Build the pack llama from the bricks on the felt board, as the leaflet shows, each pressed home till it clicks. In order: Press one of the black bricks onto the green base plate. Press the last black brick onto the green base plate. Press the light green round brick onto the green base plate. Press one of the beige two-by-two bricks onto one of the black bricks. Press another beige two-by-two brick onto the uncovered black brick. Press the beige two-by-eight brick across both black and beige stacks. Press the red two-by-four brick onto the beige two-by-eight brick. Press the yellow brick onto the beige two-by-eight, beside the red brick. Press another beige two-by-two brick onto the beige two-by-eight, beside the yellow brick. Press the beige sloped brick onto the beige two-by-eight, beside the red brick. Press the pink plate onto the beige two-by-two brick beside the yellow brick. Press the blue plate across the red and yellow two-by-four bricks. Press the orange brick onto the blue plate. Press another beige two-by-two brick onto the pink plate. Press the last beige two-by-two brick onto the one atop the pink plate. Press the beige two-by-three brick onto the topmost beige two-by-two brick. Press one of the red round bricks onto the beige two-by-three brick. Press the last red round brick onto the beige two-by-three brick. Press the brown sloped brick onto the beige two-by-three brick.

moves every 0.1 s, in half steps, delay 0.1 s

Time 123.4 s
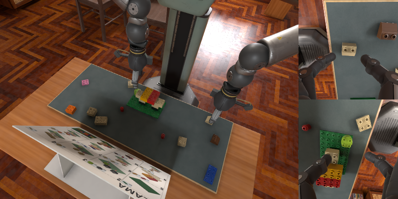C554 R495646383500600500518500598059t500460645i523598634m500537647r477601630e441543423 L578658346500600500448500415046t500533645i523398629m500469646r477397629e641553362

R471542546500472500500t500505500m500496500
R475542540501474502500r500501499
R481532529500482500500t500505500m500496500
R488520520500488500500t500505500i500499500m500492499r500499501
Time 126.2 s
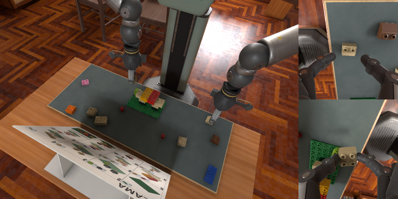C554 R491649386500600500516500599025t500478644i523588640m500520646r477587640e439543424 L578659346500600500448500415046t500533645i523398629m500469646r477397629e641553361

R528472441500536500500i500493504r500493504
R527482444499532498500i500496502r500494503
R522490457499524498500i500497501
R513496473498514501500
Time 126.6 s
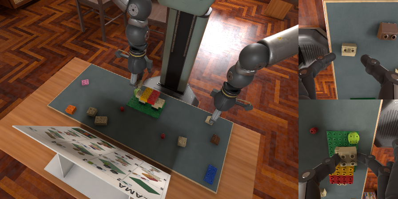C554 R496644375500600500538500593025t500478644i523582643m500520646r477580644e445543420 L578659346500600500448500415046t500533645i523398629m500469646r477397629e641553361

R505500490498506501500i500497501
Ri500497501
R499498503
hold
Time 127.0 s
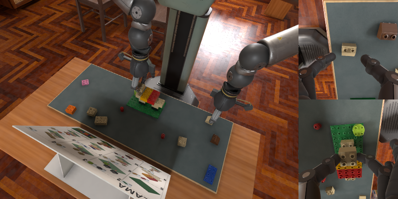C554 R498643371500600500544500590025t500478644i523579644m500520646r477578645e448544418 L578659346500600500448500415046t500533645i523398629m500469646r477397629e641553361

hold
R499504503
R498510501
R500516500
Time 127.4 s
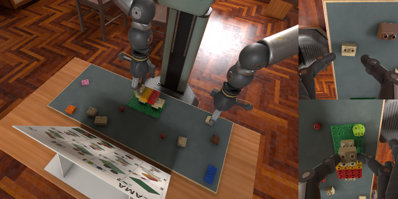C554 R498644370500600500544500590025t500478644i523578645m500520646r477578645e448544417 L578659346500600500448500415046t500533645i523398629m500469646r477397629e641553361

R500518500
R501518502
R501516502
R499514503
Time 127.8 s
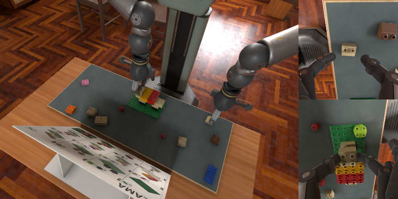C554 R498648370500600500544500590025t500478644i523578645m500520646r477578645e449547417 L578659346500600500448500415046t500533645i523398629m500469646r477397629e641553361

R499512503
R499510503
R499514503
R499518503
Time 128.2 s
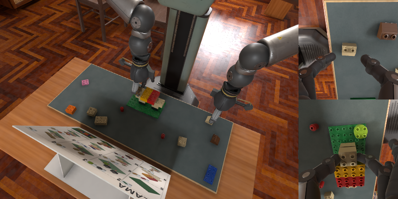C554 R498650370500600499544501590025t500478644i523578645m500520646r477578645e449548416 L578658346500600500448500415046t500533645i523398629m500469646r477397629e641553361

R499518503
hold
hold
R500510504t500516494m500474489
R500504504t500506498m500490497
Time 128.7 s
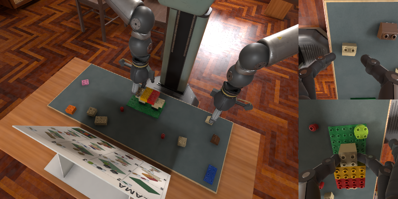C554 R498651370500600499544501590025t500478644i523578645m500521646r477578645e449549416 L578658346500600500448500415046t500533645i523398629m500469646r477397629e641553361

R500502504t500499500m500500501
R500500504
Rm500500499
R500498504t500499500m500500499
R500494504t500497500m500502499
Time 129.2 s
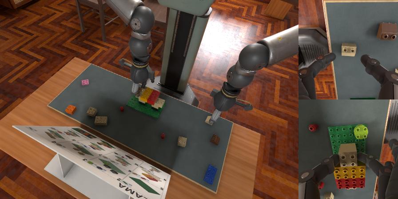C554 R498651370500600500544500590029t500476644i523578645m500523647r477578645e449549416 L578659346500600500448500415046t500533645i523398629m500469646r477397629e641553361

R499488503t500493500i500508496m500507500r500508496
R501478502t500492500i500514493r500515491
R501472502t500495501i500514492r500518489
R499470503i500513491r500515490
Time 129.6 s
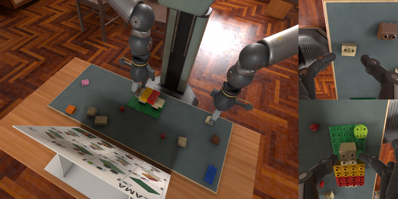C554 R498648370500600500544500590039t500471644i523585642m500528646r477585642e449547417 L578658346500600500448500415046t500533645i523398629m500469646r477397629e641553361

R499472503i500512491r500510493e503478503
R499476503r500506495
R499482503
Ri500502498
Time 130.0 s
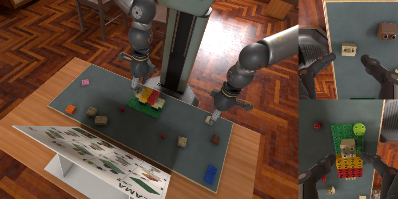C554 R498642370500600500544500590044t500468645i523601631m500530646r477601631e449543418 L578659346500600500448500415046t500533645i523398629m500469646r477397629e641553362

Rr500502498
Ri500501499
hold
Rm500501501r500503497
Rt500494502m500507502
Rt500479504m500520504
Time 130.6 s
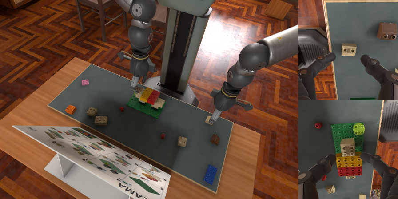C554 R498642370500600500544500590046t500467645i523603629m500532647r477601631e449542418 L578659346500600500448500415046t500533645i523398629m500469646r477397629e641553362

Rt500464502m500533502
Rt500465499m500532499
Rt500474496m500525496
hold
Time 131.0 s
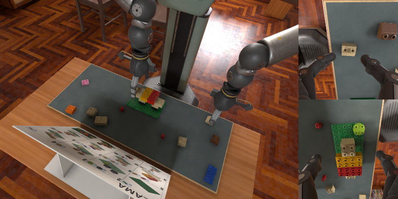C554 R498642370500600500544500590117t500432647i523603629m500567648r477601631e449542418 L578659346500600500448500415046t500533645i523398629m500469646r477397629e641553362

Rt500492497
hold
Rt500497499
R497498503t500501500m500498500r500502498 L499500503
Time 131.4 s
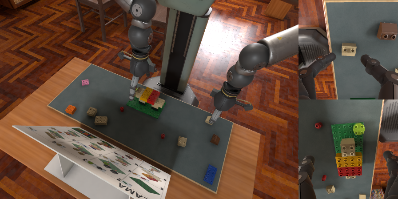C554 R498642370500600500544500590126t500425645i523603629m500573647r477601631e449542418 L578659346500600500448500415046t500533645i523398629m500469646r477397629e641553362

R486500508500498500500t500505500m500495500 L499508503
R471506514500492500500m500495500 L501518502t500499500m500501500
R444514522500484500500t500505500m500495500 L501526504t500498500m500503500r500501501
R420520532500476500500t500504500m500495500 L499528503t500492499i500504503m500512498r500505504
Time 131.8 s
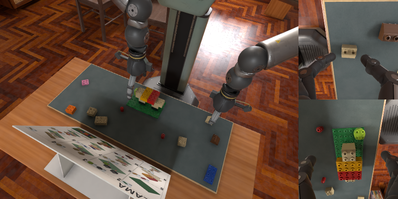C554 R492644373500600500538500592119t500430645i523603629m500567647r477600632e444543421 L578662346500600500448500415044t500532645i523398629m500470646r477397629e640555361

R406522539500472500500m500495500 L499522503t500498500i500499500m500502500r500501500
R400524542500470500500t500504500m500496500 L499514503t500496500m500503500r500499499
R398526542498470501500t500507500m500496500e443500557 L499506503t500494500m500503501
R398526540498470501500t500504500m500496500 Lt500491501m500508501
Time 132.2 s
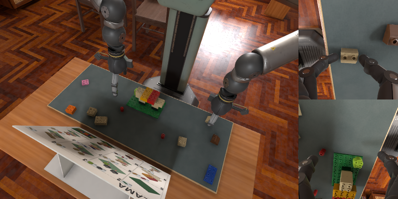C554 R471649381500600500517500599108t500436645i523603629m500562647r477600632e430543433 L578666346500600500448500415034t500527645i523397629m500476646r477398629e639556360

R398524542500468500500t500506500m500496500 Lt500496500m500502500
R398524542500468500500t500507500m500496500 L501496502t500491497i500504503m500515495r500504503
R396526541501470502500t500509500m500496500 L499486503t500483493i500506505m500527488r500506505
R398526540499470503500t500508499m500494500 L495472504500496500500t500478490i500506505m500533483r500506505
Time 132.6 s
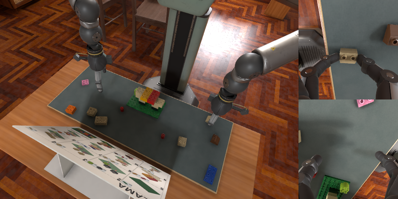C554 R449655389500600500494500600096t500443646i523603629m500557647r477600632e420545446 L578665346500600500448500415026t500523645i523400632m500479646r477400631e640556361

R405524537498470501500t500507499e463526560 L483458507500478500500t500479491i500506505m500532484r500506505
R413520536500472500500t500506500m500495500e469530553 L469450510500456500500t500478491i500506505m500534484r500506505
R434516528501480502500t500506500m500495500e479522539 L459456512500436500500i500507505r500507505
R460510518501488502500t500506499m500494500e490510519 L455466511500424500500i500507504r500507504
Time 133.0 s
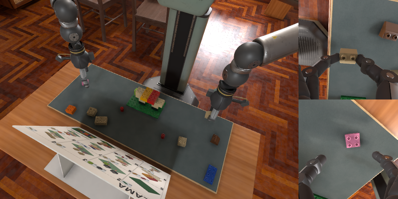C554 R432659396500600500476500597084t500449645i523603629m500552647r477600632e414548456 L573657347500600500469500405025t500522644i523406636m500479646r477406636e639554360

R484504508t500506497 L455476511500422500500i500507504r500507504
Rt500506495m500494499 L455480511501420502500i500507504r500507504
R500498500t500505494m500495498 L453480512501420502500i500507504r500507504
Rt500505493m500494495 L452480515501420502500i500507504r500507504e451492485
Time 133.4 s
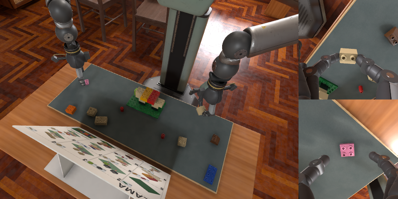C554 R429660397500600500473500596068t500458641i523603629m500544646r477600632e413550459 L562651350500600500534500406025t500522644i523416642m500479646r477416642e629552356

R501498502t500505493m500494493 L452482515500420500500r500506503e447484485
Rm500495493 L451482513500418500500e447476486
Rt500502496m500496493 L453480512501420502500e451482489
Rt500503495m500496493 L454482514501420502500e451484491
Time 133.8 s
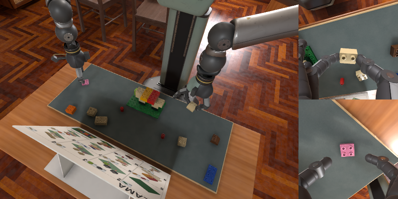C554 R429660397500600500473500596057t500462635i523603629m500537639r477600632e413550459 L553648352500600500576500435025t500522644i523420645m500479646r477421645e621549354

Rt500505494m500496493 L454482514501418502500e448486493
Rt500502497m500496495 L451482513503420501500e447474495
Rt500503499m500495498 L453482512501422502500e447478497
Rt500506500m500495499 L453482512500420500500e449492496
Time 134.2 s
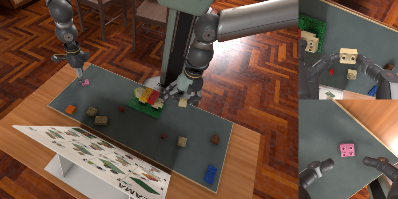C554 R429660397500600500473500596046t500467628i523603629m500531631r477600632e413550459 L541644355500600500600500496025t500522644i523421645m500479646r477421645e608543352

Rt500508501m500495500 L454484514500420500500e448486499
Rm500495500 L452486515501418502500e449484501
Rm500495500 L451488513501420502500e451494500
Rt500503499i500498501m500495498r500502498 L453492512501422502500e454508499
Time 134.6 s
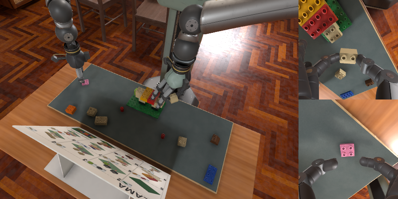C554 R429660397500600500473500596034t500474629i523603629m500526631r477600632e413550459 L532642357500600500589500546025t500522644i523421645m500479646r477421645e600541352

Rt500499500i500500501m500499500r500503497 L453496512500424500500
Rm500499500 L459502512500430500500
Rt500503498i500498502m500491497r500501499 L473510508501450502500
Rt500501500i500501500m500500501r500503497 L489512504501470502500
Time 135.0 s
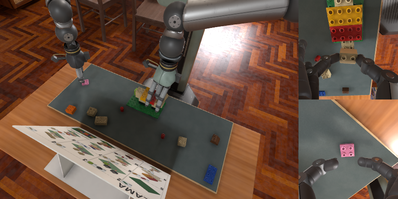C554 R428660397500600500473500596029t500475629i523602630m500521630r477599632e413550459 L521642359500600500550500587025t500522644i523421645m500479646r477421645e590544352

Rr500503497 L499508503500484500500
Rm500504502r500503498
hold
Rr500504496
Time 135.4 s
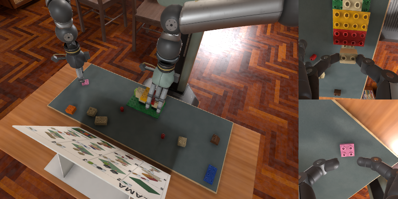C554 R429660397500600500473500596029t500476629i523603629m500522631r477600631e413550459 L521643359500600500544500590025t500522644i523421645m500479646r477421645e589546352

Rr500502498
hold
R503498501
R504498500
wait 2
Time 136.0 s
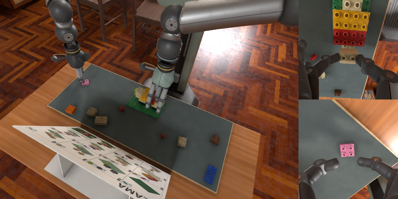C554 R429660397500600500473500596029t500475629i523603629m500523631r477602629e413550459 L521643359500600500544500590025t500522644i523421645m500479646r477421645e589546352

hold
L501504502
L501512502501500502500
L501516502
L501518502
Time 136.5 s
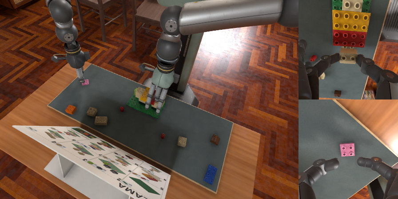C554 R429660397500600500473500596029t500475629i523603629m500523631r477602629e413550459 L521645359499600500544500590025t500522644i523421645m500479646r477421645e589547351

L501518502
L501516502
L501514502498500501500
L503512501e494502500
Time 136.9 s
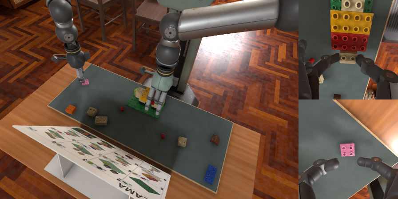C554 R429660397500600500473500596029t500475629i523603629m500523631r477602629e413550459 L520649360500600500544500590025t500522644i523421645m500479646r477421645e588549351

L503512501
L503514501
L503518501
L503518501
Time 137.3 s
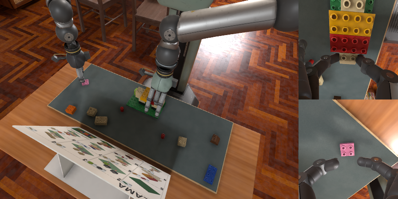C554 R429660397500600500473500596029t500475629i523603629m500523631r477602629e413550459 L520651360499600499544501590025t500522644i523421645m500479646r477421645e587549351

R502498499
hold
hold
L503510501t500489497m500518494
L503504501t500499500m500500501
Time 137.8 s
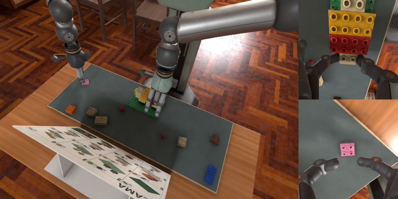C554 R429660397500600500473500596029t500475629i523603629m500523631r477602629e413550458 L520651360499600499544501590025t500522644i523421645m500479646r477421645e587550351

L503502501t500501500
L503500501m500499500
hold
L503496501t500500499m500500499
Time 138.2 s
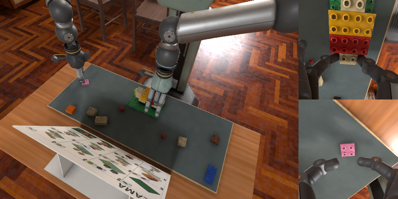C554 R429660397500600500473500596029t500475629i523603629m500523631r477602629e413550459 L520651360499600500544500590029t500524644i523421645m500477647r477421645e587550351

L503492501t500504500i500498499m500496500r500498499
L503488501t500508501i500488493m500493500r500488493
L503480501t500508501i500483489m500493500r500486492
L503472501t500505501i500483489m500496500r500486492
